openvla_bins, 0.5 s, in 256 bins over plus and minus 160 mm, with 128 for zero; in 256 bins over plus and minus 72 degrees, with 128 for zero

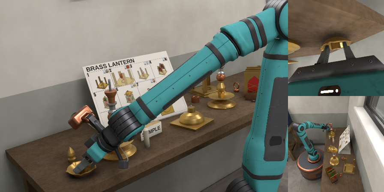R -198 220 1036, -66 63 42, -29 30 -91, 42. Camera 516, -9 -95 -29

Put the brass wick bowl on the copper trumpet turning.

128 128 128 128 128 128 0
